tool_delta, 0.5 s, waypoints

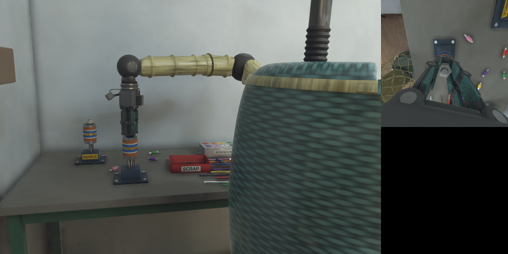R -221 236 1082, 0 100 0, 8 0 100, 25. Base. Camera 433, 1 20 98, 100 -3 0

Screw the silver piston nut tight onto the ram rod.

R500499499500500586475
